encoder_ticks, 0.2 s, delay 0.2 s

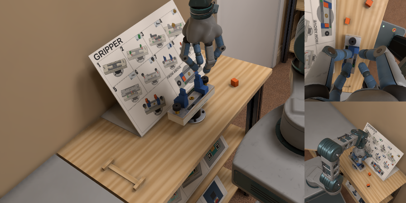R joints 62 -85 -1 122 0 59 -128, 410 -25 180, 0 1 -100, -88 47 0, 29, tips 0 -24 158, 24 0 157, 0 24 158, -24 0 157. Torso joints 583. Base. Camera -123 581 722, 62 -46 -64, -68 -72 -14
2749,1076,2040,3434,2043,2716,594,29,0,-24,158,24,0,157,0,24,158,-24,0,157,583,0,0,2048

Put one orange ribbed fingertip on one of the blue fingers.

2843,1195,2098,3503,2046,2592,843,31,0,-25,158,24,0,157,0,25,158,-25,0,157,583,0,0,2048
